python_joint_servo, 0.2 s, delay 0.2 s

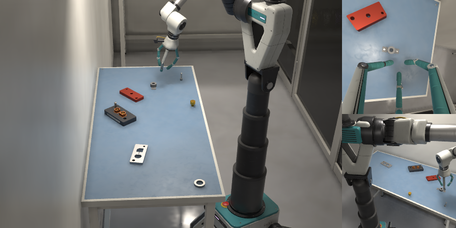R joints 62 118 -103 122 -124 49 -23, 162 -599 954, 10 -30 -95, -72 -68 14, 37, tips 0 -25 199, 22 12 199, -21 13 200. Torso joints 526. Base. Camera 1281 1504 2113, -42 -75 -52, -88 48 1
arm.servo_j([1.082, 2.059, -1.799, 2.123, -2.170, 0.862, -0.399])
arm.gripper.move(0.037)
arm.move_thumb(0.000, -0.025, 0.199)
arm.move_index(0.022, 0.012, 0.199)
arm.move_middle(-0.021, 0.013, 0.200)
torso.move(0.526)
base.move(0.000, 0.000, 0.000)

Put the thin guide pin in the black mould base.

arm.servo_j([1.002, 2.190, -1.965, 1.936, -1.601, 0.634, -1.060])
arm.move_index(0.021, 0.012, 0.199)
arm.move_middle(-0.021, 0.012, 0.200)
torso.move(0.527)
